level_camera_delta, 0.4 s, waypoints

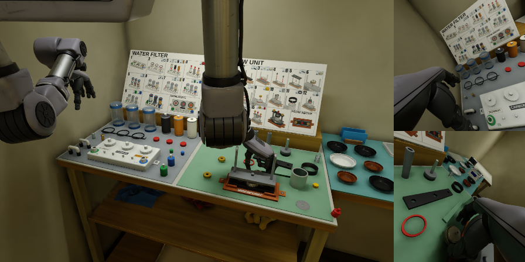R 224 537 727, -1 100 -7, 99 0 -15, 52, tips 15 13 125, 24 80 125, 5 80 125, -11 40 66, -27 38 60. L -408 333 863, 0 100 0, -3 0 -100, 96, tips 15 12 123, 26 -105 124, 5 -106 125, -16 -106 122, -40 -102 103. Base. Camera 569, 0 47 88, 100 -1 0

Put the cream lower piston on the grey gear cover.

R500517501500500500499t500500500i500499500m500499500r500500501l500500500 L500500500 B500500500
